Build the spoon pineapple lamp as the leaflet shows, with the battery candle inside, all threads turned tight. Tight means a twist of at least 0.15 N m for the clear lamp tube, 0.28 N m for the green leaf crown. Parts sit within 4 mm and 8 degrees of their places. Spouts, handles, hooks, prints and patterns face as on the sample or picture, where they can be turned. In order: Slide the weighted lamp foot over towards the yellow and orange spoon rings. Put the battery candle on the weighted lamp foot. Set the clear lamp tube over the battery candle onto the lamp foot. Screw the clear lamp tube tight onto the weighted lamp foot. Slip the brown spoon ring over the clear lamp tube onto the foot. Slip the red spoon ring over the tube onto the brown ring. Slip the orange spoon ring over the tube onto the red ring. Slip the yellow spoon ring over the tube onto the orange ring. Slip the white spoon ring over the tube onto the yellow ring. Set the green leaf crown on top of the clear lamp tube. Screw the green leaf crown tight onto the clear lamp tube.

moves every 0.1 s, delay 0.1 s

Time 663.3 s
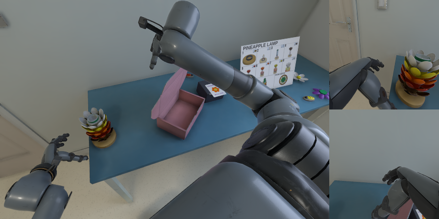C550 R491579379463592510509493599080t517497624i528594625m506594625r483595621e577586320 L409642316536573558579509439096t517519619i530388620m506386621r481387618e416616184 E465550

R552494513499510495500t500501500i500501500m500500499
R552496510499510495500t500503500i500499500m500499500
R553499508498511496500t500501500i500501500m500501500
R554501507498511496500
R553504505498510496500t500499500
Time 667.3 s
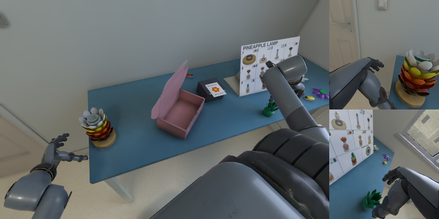C550 R636631375500600500596500527079t517499624i528594625m506595624r483595621e599596279 L409642316536573558579509439096t517519619i530388620m506386621r481387618e416616184 E465550

hold
hold
R500513500
R500526500
R500533500
R500533500
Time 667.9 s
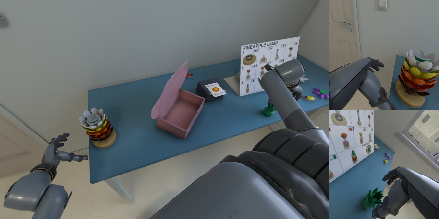C550 R636636375500600500596500527079t517499624i528594625m506595624r483595621e598598278 L409642316536573558579509439096t517519619i530388620m506386621r481387618e416616184 E465550

R499530499500500500500e496505499
R499525499e497503500
R500519500
R500516500
R500513500
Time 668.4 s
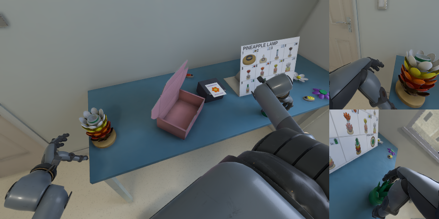C550 R635651375500600500596500527079t517499624i528594625m506595624r483595621e595601278 L409642316536573558579509439096t517519619i530388620m506386621r481387618e416616184 E465550

R500512500
R500507500
hold
hold
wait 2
Rt500504500i500496500m500494500r501494500
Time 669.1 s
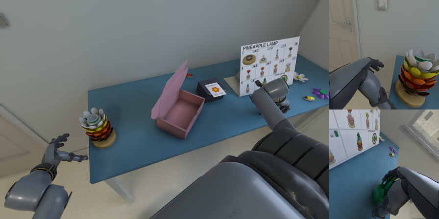C550 R636656375500600500596500527079t517499624i528594625m506595624r483595621e594602278 L409642316536573558579509439096t517519619i530388620m506386621r481387618e416616184 E465550

Rt500510500i499490500m500489500r501489500
Rt500511500i499490500m500488500r501488500
Rt500510500i499490500m500488500r501488500
Rt500510500i499490500m500488500r501488500
Rt500509500i499489500m500488500r501488500
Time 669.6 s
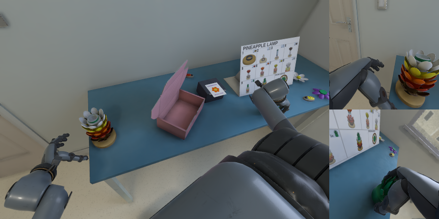C550 R636656374500600500596500527053t517511624i527582625m506580625r484580621e594602278 L409642316536573558579509439096t517519619i530388620m506386621r481387618e416616184 E465550

Rt500509500i499488500m500489500r501490500
Rt500502499i500499499m500499499r500497500
Rt501512498i500497499m500499499
Rt502522496i500493498m500497498r500501500
R500495500t502523496i499489498m500494498
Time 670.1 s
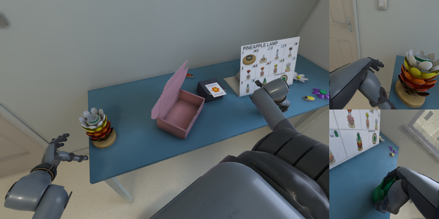C550 R636656374500600500596500527043t517515624i526575625m506575625r485571621e594602278 L409642316536573558579509439096t517519619i530388620m506386621r481387618e416616184 E465550

R499486499t502524495i499485497m500490498r500499500
R496479495t502524495m500489498r500496500
R489477487
R486477482
R486478483e505498482
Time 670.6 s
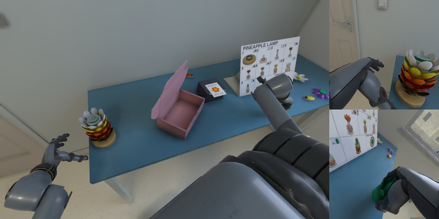C550 R632647371500600500596500527042t517516624i526574625m506574625r486567621e595602275 L409642316536573558579509439096t517519619i530388620m506386621r481387618e416616184 E465550

R488481486e505497486
R490486489
R493491493
hold
hold
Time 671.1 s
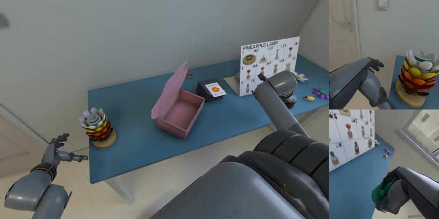C550 R627639365501600500596499527042t517516624i526574625m506574625r486567621e597601268 L409642316536573558579509439096t517519619i530388620m506386621r481387618e416616184 E465550

hold
R500500500
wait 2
R500498500 L500498500
R500492500e500492500 L500492500e500492500
R500483500e500483500 L500483500e500483500
R500476500e500477500 L500476500e500478500
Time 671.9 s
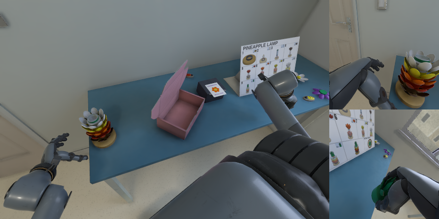C550 R627639365500600500596500527042t517516624i526574625m506574625r486567621e597601268 L409641316536573558579509439096t517519619i530388620m506386621r481387618e416616184 E465550

R500473499e501477501 L500474499e498478500
R500475500e501479500 L500476500e498479500
R500479500e500480500 L500479500e499480500
R500481500e499480500 L500481500e501480500
R500482500e499480500 L500482500e501479500
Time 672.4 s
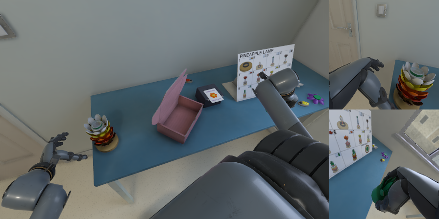C550 R627637365500600500596500527042t517516624i526574625m506574625r486567621e597600268 L409640316536573558579509439096t517519619i530388620m506386621r481387618e415616184 E465550

R500487500e499481500 L500487500e502481500
hold
L500499500
hold
R500498500
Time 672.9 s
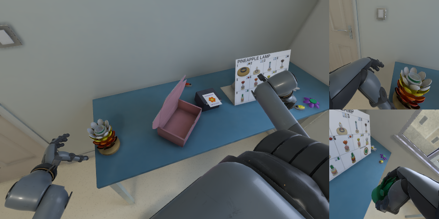C550 R627639365500600500596500527042t517516624i526574625m506574625r486567621e597601268 L409642316536573558579509439096t517519619i530388620m506386621r481387618e416616184 E465550

hold
B500500501
B500500512
B500500531
R498500501 L499500499 B500500550
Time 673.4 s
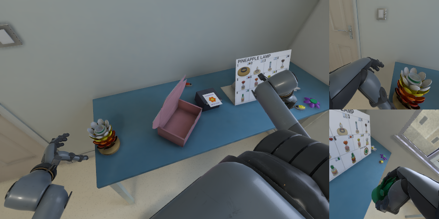C550 R627639365500600500596500527042t517516624i526574625m506574625r486567621e597601268 L409642317536573558579509439096t517519619i530388620m506386621r481387618e416616184 E465550

B500500558
B500500555
L499500499 B500500543
B500500525
R502500499 L502499500
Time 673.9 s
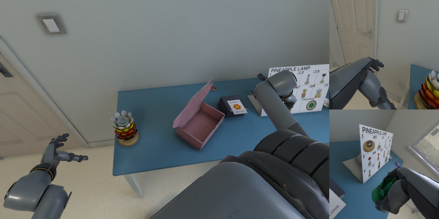C550 R627639365501600500596499527042t517516624i526574625m506574625r486567621e597601268 L409642316536573558579509439096t517519619i530388620m506386621r481387618e416616183 E465550

R502500499 L502499501
L501500501
hold
hold
hold
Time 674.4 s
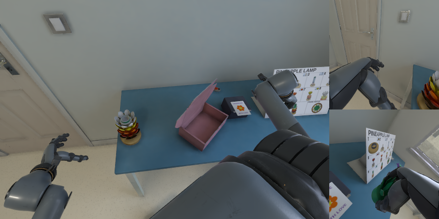C550 R627639365500600500596500527042t517516624i526574625m506574625r486567621e597601268 L409642316536573558579509439096t517519619i530388620m506386621r481387618e416616184 E465550

hold
Lm500501500
Lt500499501i500502501m500515501r501508502
Lt500497502i500505502m500545492r504540499
Lt500494503i499507503m500564466r506567475
Lm500549458r504560455
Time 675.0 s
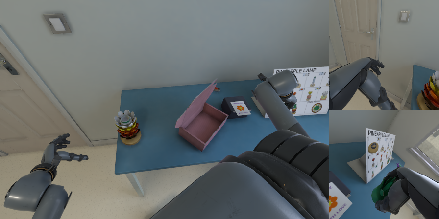C550 R627639365500600500596500527042t517516624i526574625m506574625r486567621e597601268 L409642316536573558579509439096t517517620i529391622m506419618r484414620e416616184 E465550

Lm500522466r502531453
Lm500506484
Lm500502493
Lr500500496
hold
